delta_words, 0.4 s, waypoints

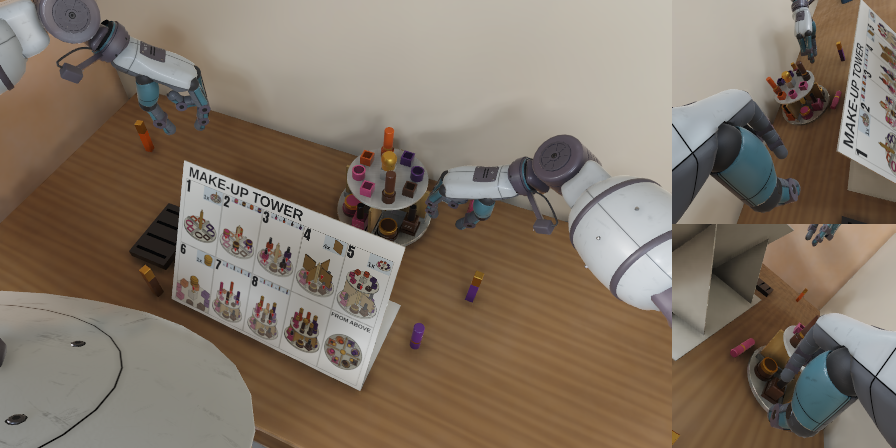R 208 798 608, -16 98 14, -91 -20 35, 20, tips 21 30 153, 23 86 155, 8 54 93. L -286 635 702, 0 100 0, -98 0 -20, 17, tips 22 -32 153, 23 -84 155, 9 -54 92. Base. Camera 923, -1 80 60, 100 1 0

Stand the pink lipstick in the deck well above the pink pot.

R left 54 down 14 near 24 tipaway 7 ccw 25 open 1t500500500i499500500m500500500 L down 1 close 1t500500500i500500500m500500500 B500500500
